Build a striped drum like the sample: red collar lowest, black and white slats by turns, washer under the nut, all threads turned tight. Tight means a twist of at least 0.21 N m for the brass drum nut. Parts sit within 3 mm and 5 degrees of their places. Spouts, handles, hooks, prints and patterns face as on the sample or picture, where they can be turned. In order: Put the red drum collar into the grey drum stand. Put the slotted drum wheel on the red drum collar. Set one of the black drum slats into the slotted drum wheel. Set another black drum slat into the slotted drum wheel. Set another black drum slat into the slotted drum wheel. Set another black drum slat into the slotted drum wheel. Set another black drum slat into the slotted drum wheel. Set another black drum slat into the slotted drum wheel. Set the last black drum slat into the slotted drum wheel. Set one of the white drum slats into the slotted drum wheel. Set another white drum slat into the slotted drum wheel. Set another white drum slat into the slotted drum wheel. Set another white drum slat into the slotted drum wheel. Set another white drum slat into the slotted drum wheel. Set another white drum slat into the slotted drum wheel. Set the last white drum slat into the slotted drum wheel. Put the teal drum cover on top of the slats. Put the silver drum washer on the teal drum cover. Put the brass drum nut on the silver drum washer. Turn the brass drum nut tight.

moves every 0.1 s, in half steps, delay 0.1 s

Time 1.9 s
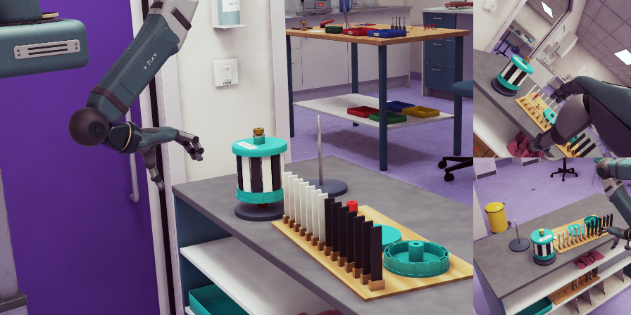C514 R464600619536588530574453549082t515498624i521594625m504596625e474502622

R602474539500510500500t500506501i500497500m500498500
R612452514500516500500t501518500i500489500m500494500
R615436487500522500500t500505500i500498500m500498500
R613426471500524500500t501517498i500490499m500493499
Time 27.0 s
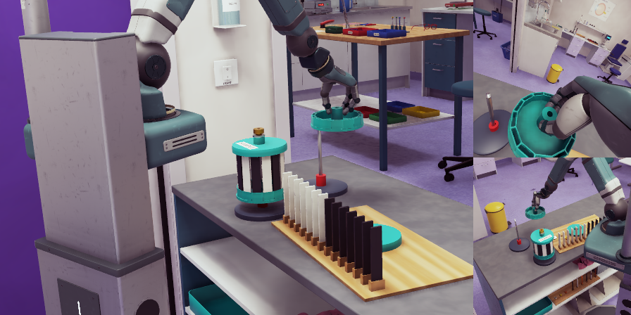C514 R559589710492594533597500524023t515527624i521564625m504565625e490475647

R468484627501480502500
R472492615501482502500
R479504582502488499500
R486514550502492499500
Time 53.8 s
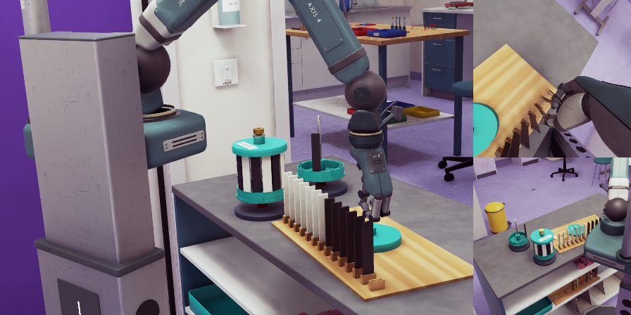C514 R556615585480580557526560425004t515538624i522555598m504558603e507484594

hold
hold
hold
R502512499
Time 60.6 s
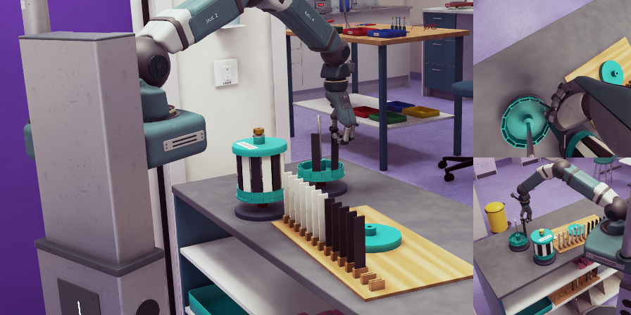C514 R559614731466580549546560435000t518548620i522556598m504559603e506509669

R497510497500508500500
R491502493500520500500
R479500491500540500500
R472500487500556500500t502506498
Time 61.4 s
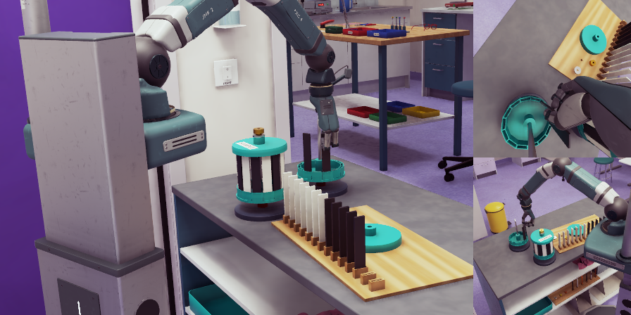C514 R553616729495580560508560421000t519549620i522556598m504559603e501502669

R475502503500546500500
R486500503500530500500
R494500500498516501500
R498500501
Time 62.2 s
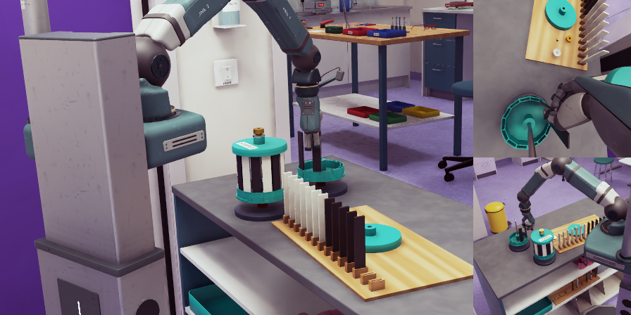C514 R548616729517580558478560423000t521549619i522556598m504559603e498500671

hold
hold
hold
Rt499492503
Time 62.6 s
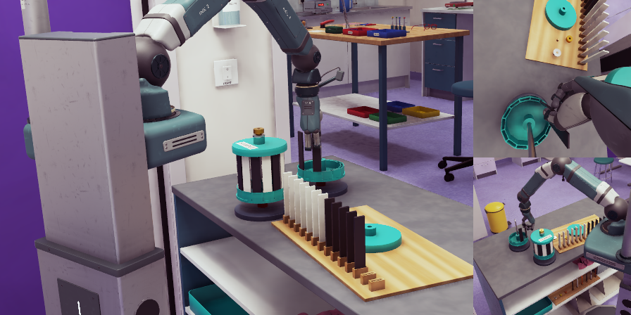C514 R548616729516580558478560423000t520549619i522556598m504559603e498500671

Rt499491503
Rt499491503
Rt498491503
Rt497496502
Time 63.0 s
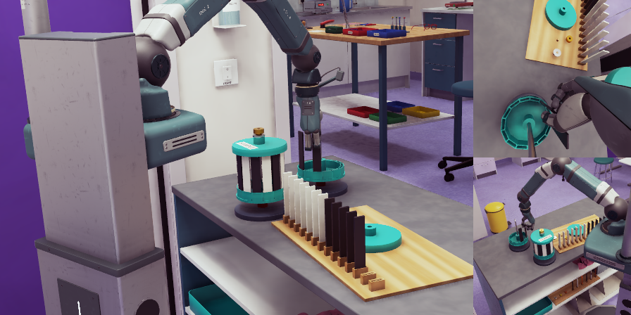C514 R548616729516580558478560423001t520541622i522555598m504558603e498500671

Rt497499501
Rt497501501
hold
hold
R500484500
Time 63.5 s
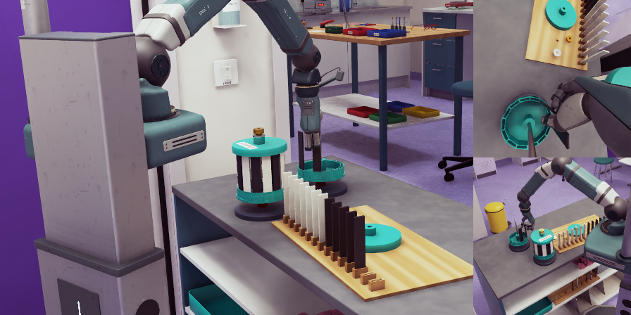C514 R548616729516580558478560423004t515537625i522555598m504558603e498500671

R500466500
R501448497500498500500
R502442495
R505458485500496500500
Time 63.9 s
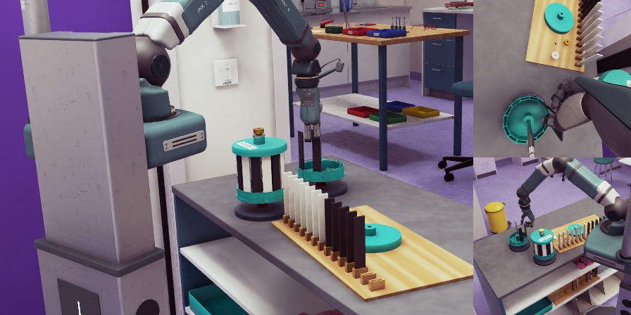C514 R548608729516580558479560423004t515538625i522555598m504558603e496496669

R505482468500492500500
R507498438500486500500
R507502408500480500500
R508506382500476500500
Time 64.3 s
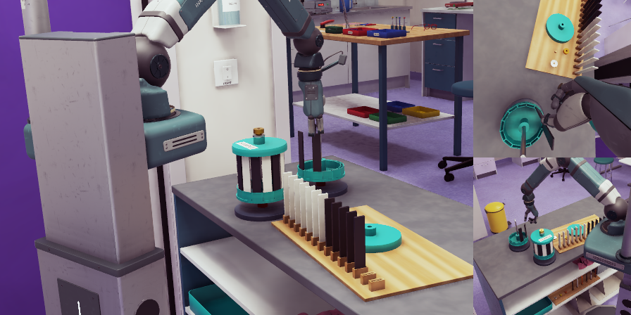C514 R549605720512580559485560422004t515538625i522555598m504558603e495490664

R508508371500476500500
R507512368500478500500
R505512368500480500500
R505512368498480501500
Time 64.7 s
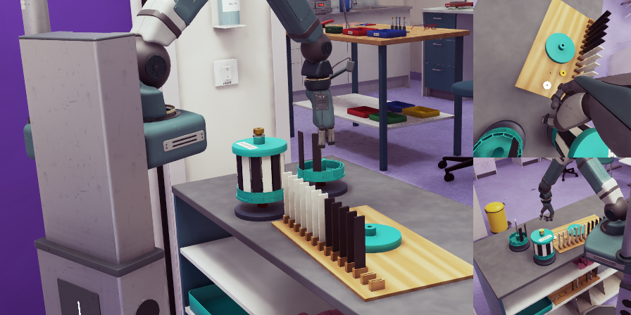C514 R550606697503580561497561421004t515538625i522555598m504558603e497482652

R507510368498482501500
R507512368500484500500
R507512368500486500500
R505512368500486500500
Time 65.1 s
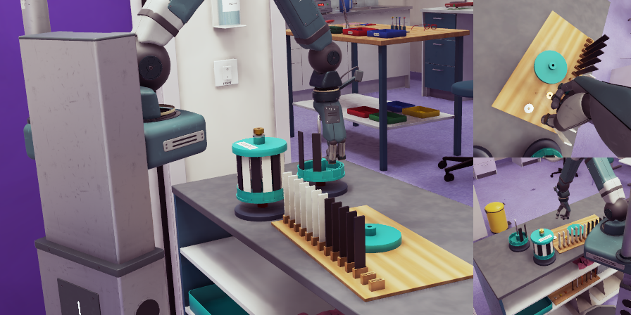C514 R551609666495580560508560421004t515538625i522555598m504558603e500478639

R504514366499488503500
R505514368500488500500
R507512368500490500500
R507512368500490500500
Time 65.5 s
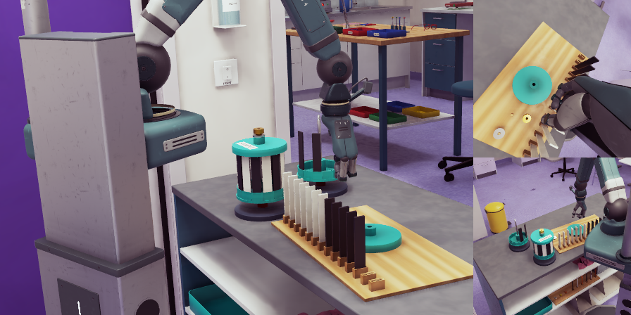C514 R551612639489580559515560422004t515538625i522555598m504558603e503477625

R507512368500490500500
R507512368500490500500
R507510369500488500500
R507508380500488500500
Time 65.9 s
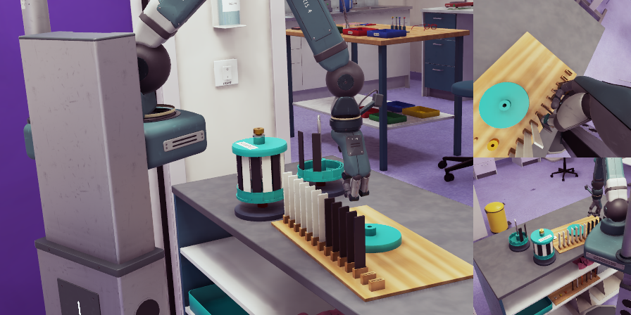C514 R552614611485580558521560423004t515538625i522555598m504558603e505478610

R506508395500490500500
R507510427500492500500
R505510456
R503508480
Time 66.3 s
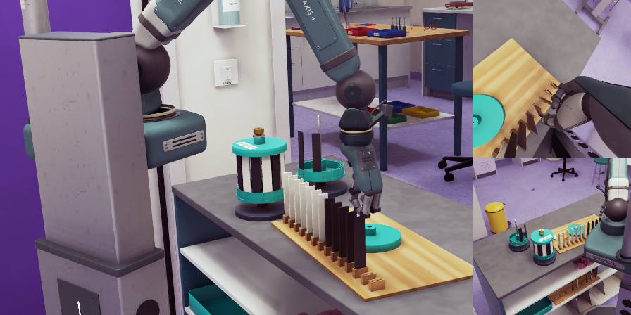C514 R553616592480580557526560425004t515538625i522555598m504558603e506482598

hold
hold
hold
hold
R501510497
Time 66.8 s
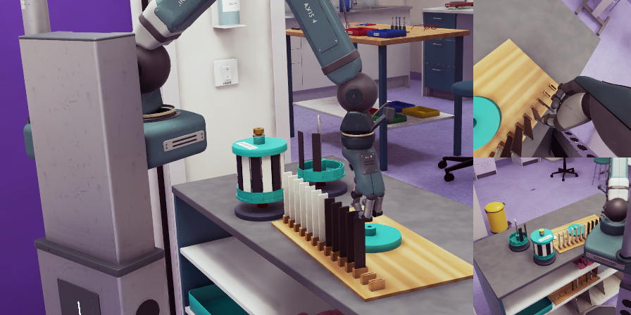C514 R553616591480580557526560425004t515538625i522555598m504558603e507483596

R502522495
R501534497
R500540500
R499538503
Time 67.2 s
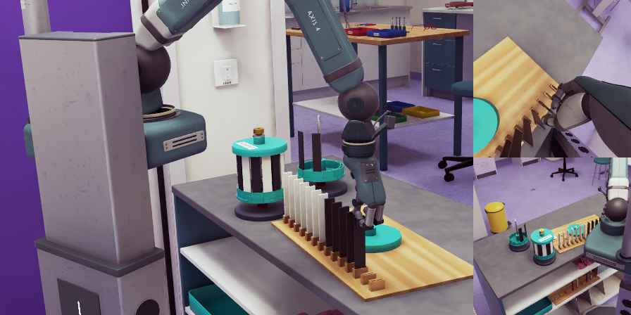C514 R554622590480580557526560425004t515538625i522555598m504558603e509485595

R500530504500498500500
R500516504
hold
hold
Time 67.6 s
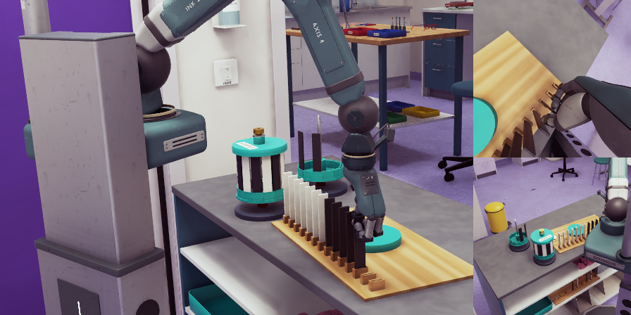C514 R553627591479580557527560425004t515538625i522555598m504558603e513490595

hold
Rt501509497
hold
Rt501509497
Rt502509496
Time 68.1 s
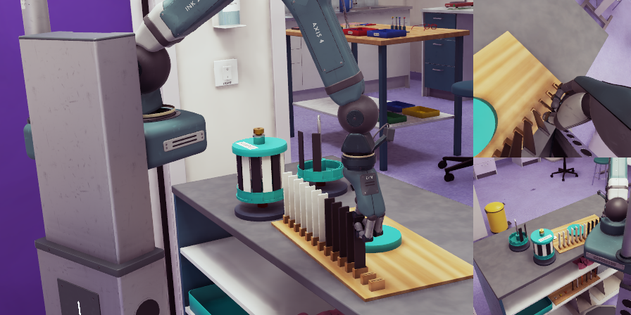C514 R553627591480580557527560425000t516544623i522555598m504558603e513490595

Rt502509496
hold
Rt501509496
Rt501508496
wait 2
R500490500
R500478500
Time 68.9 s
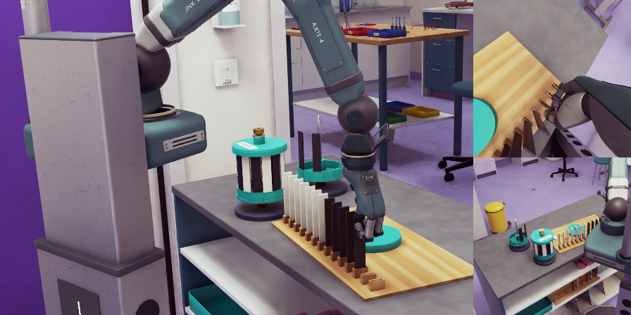C514 R553626591480580557527560425000t517548620i522556598m504559603e513490595

R504462500
R511454500500502500500
R527456503
R540464509500502500500t502506497
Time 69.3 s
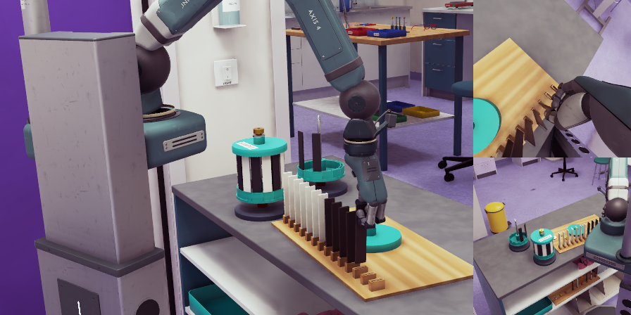C514 R555619591481580557526560424000t517549620i522556598m504559603e509485596

R538474539500500500500t503506497
R528480577500496500500
R517482611500492500500
R511484628500490500500
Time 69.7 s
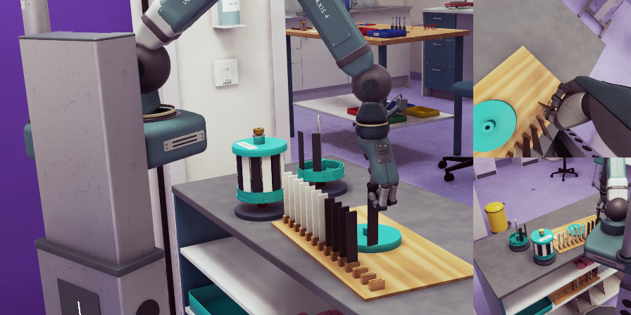C514 R562613601480580557528560425000t518548620i522556598m504559603e509484601

R507488634500488500500
R505492635500488500500
R503492635500486500500
R501492636500486500500
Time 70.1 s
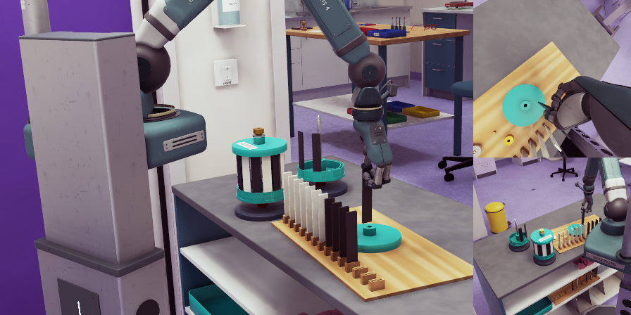C514 R563611629475580555534560428000t519548620i522556598m504559603e509482616

R499492637500488500500
R499492637500488500500
R499492635500488500500
R499494637500490500500
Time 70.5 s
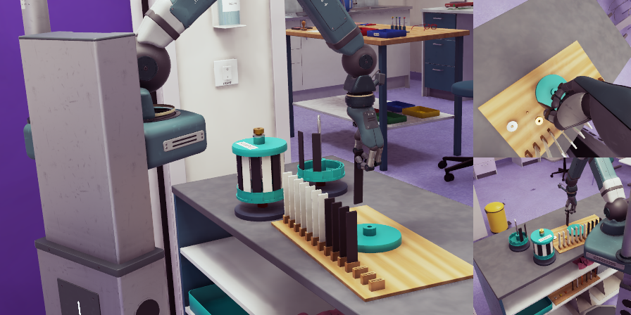C514 R563609657470580552540560431000t519548620i522556598m504559603e508483630

R499494637502492499500
R499494635502492499500
R499494635502494499500
R501494634500494500500
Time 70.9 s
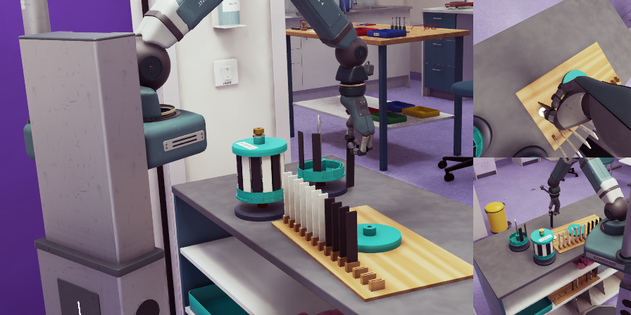C514 R562608685466580550545560434000t519548620i522556598m504559603e507487644

R501494634
R499494635
R498498629502498499500
R498500616
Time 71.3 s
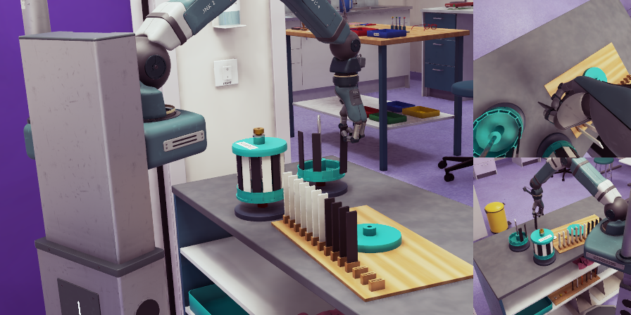C514 R562607713465580549546560435000t519548620i522556598m504559603e507496658

R493504586502498499500
R490504553502498499500
R492502524
hold
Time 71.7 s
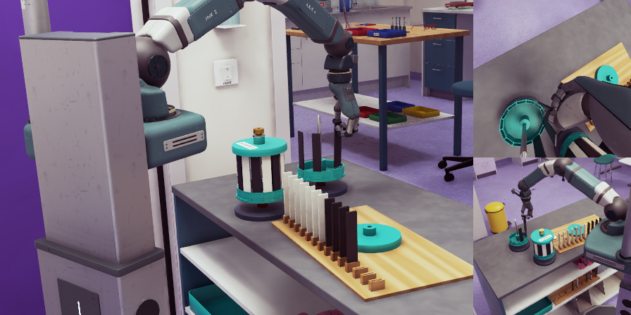C514 R561608729464580549547560436000t519548620i522556598m504559603e506505667

hold
hold
hold
R497506503500496500500
R494512507
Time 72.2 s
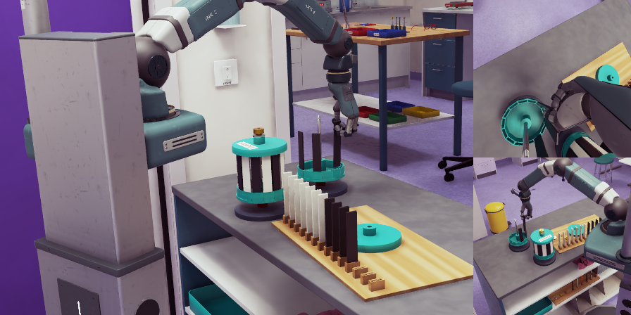C514 R561608729465580549548560436000t519548620i522556598m504559603e506505667

R495510504500496500500
R498506501
R499506498
R500510500
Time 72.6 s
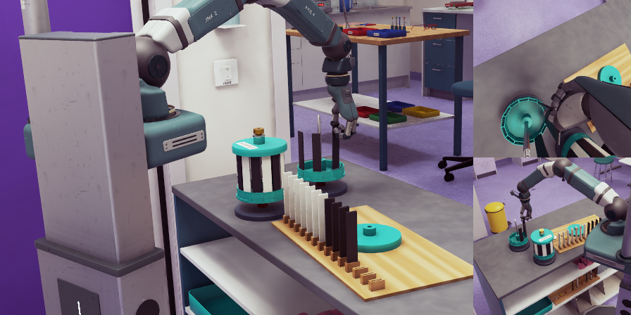C514 R560610730463580548549560437000t519548620i522556598m504559603e506506668

R499514503
R498516505
R496516506
R496516508
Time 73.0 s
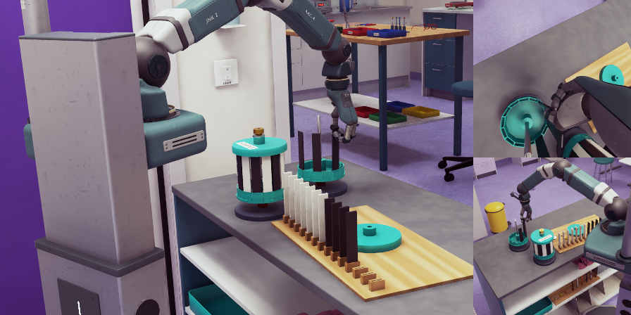C514 R559613731463580548549560437000t519548620i522556598m504559603e506508669

R498516505
R497514503500502500500
R495508498500510500500
R489502493500522500500
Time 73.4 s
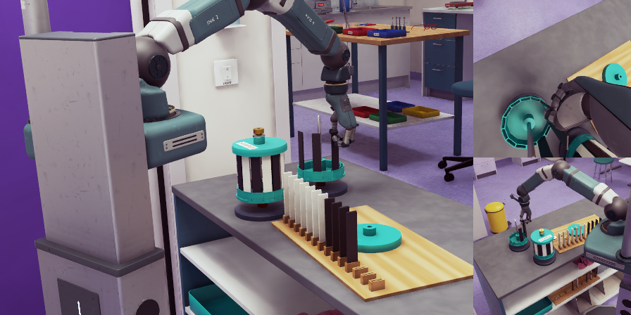C514 R559616732464580548549560437000t519549620i522556598m504559603e506510670

R479500489500542500500
R472500487500558500500
R464500488500570500500
R460500491500572500500
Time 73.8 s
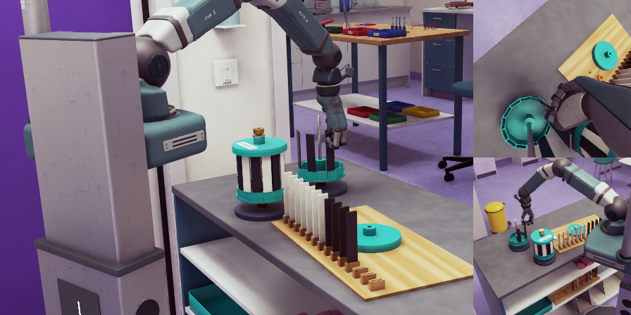C514 R555616730481580557526560425000t519549620i522556598m504559603e504506669

R463500497500572500500
R467500502499566503500
R475500503499550503500
R484500504500532500500
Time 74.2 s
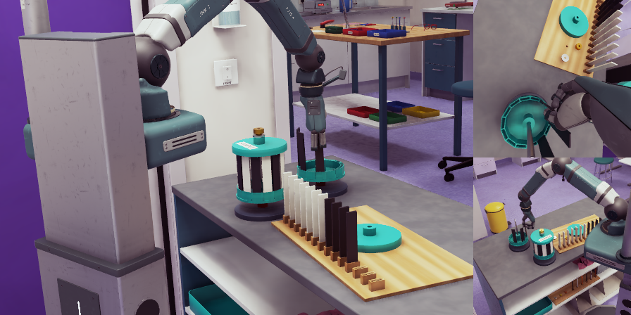C514 R549616729510580559487560421000t519549620i522556598m504559603e499500670

hold
R497502499500504500500
hold
hold
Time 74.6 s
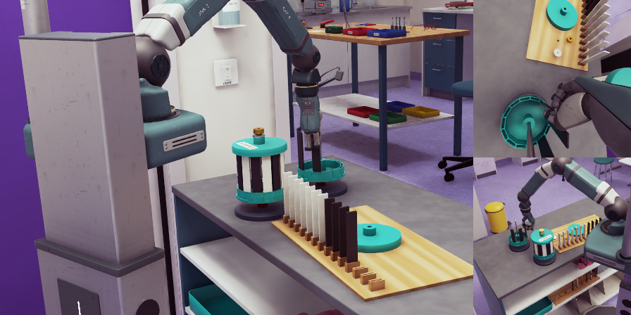C514 R547616729516580558479560423000t519549620i522556598m504559603e497499671

hold
Rt499491503
hold
Rt499491503
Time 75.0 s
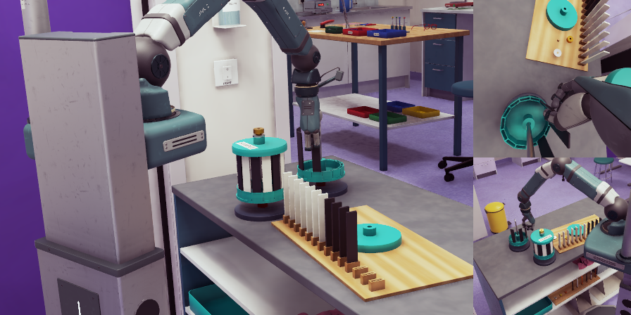C514 R547616729516580558479560423000t519546621i522555598m504559603e497499671

Rt498491503
Rt498495502i500501500m500501500
Rt498498501
hold
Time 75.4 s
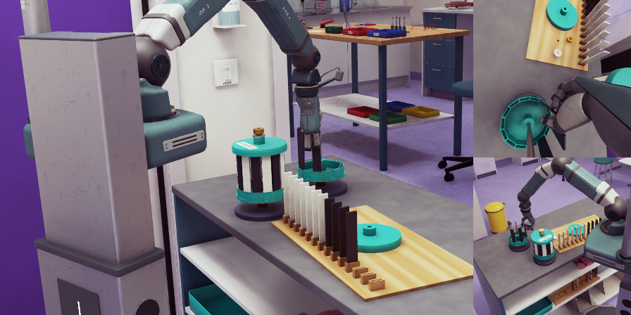C514 R547616729516580558479560423006t516536624i522556598m504559603e497499671

hold
Rt499501500
Rt499501500
hold
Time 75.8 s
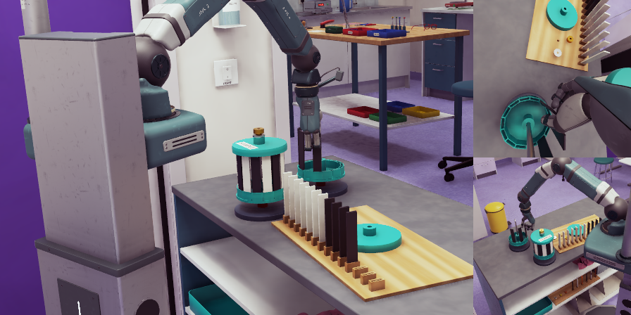C514 R547616729516580558479560423006t516537624i522556598m504559603e497499671

hold
hold
hold
hold
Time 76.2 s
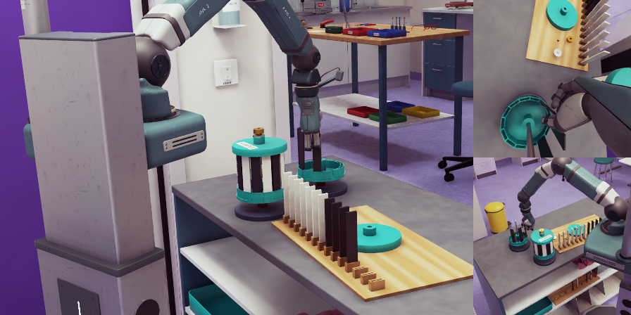C514 R547616729516580558479560423005t515538624i522556598m504559603e497499671

R500482500
R502462499
R504444500
R508442497500496500500
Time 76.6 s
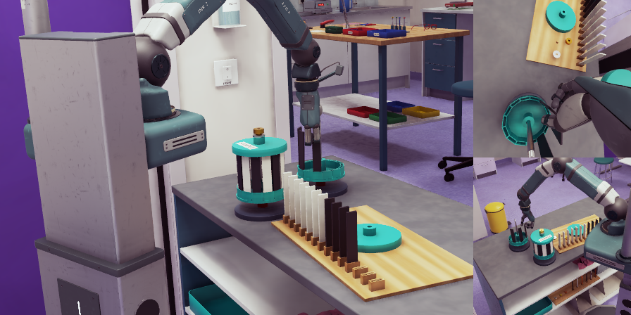C514 R548611729516580558479561423005t515538624i522556598m504559603e497497670

R510458486500492500500
R510480464498490501500
R509496431500484500500
R509504398500478500500
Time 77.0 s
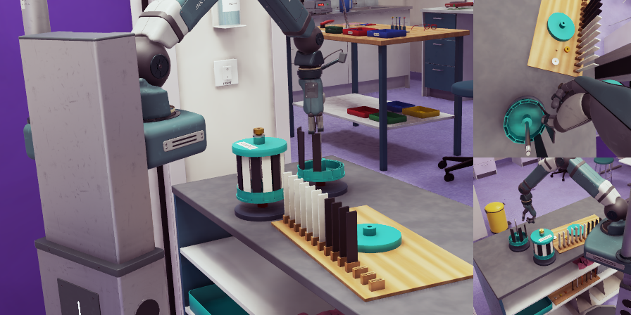C514 R549604725512580559484560422005t515538624i522556598m504559603e496492666

R507508374500476500500
R508510365500476500500
R505512364500476500500
R505512364498478501500
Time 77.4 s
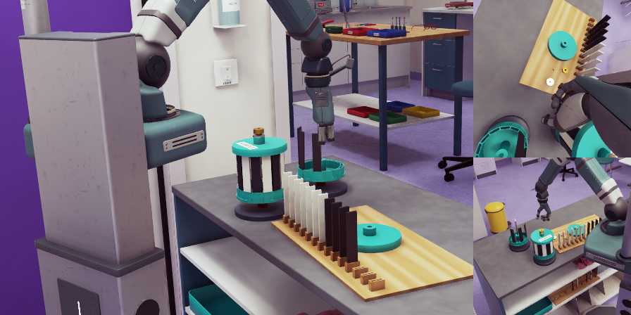C514 R551605699502580561498561421005t515538624i522556598m504559603e497484654

R504512362498480501500
R504512362498482501500
R504514362500482500500
R503514364500484500500
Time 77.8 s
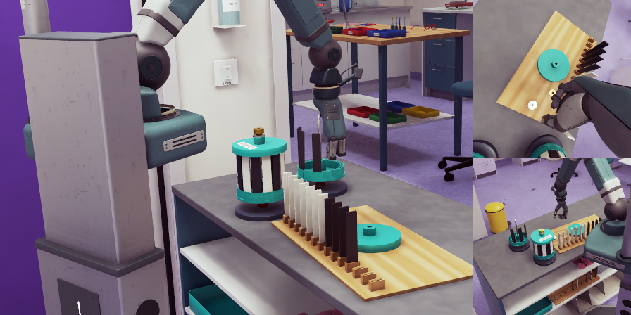C514 R551608670494580560509560421005t515538624i522556598m504559603e499478640

R503514363500486500500
R503514363500488500500
R503512364500488500500
R503512364500490500500
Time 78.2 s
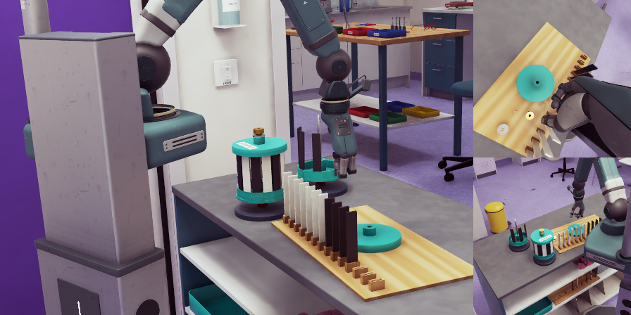C514 R551611642488580559517560422005t515538624i522556598m504559603e502477626

R504514362500490500500
R503514363500490500500
R502512373500490500500
R500510389500490500500
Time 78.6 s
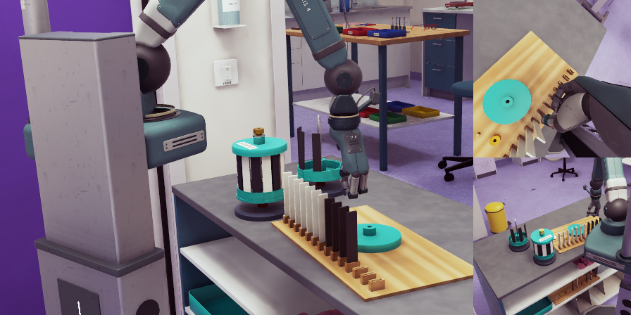C514 R551613614483580558523560423005t515538624i522556598m504559603e504478611

R498512420500492500500
R498514449
R500510477500498500500
hold
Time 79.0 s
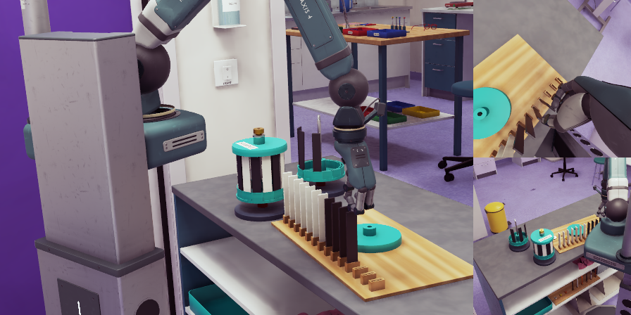C514 R551616599480580557526560425005t515538624i522556598m504559603e506480601

hold
hold
R499512498500502500500
R500524494
R499536496
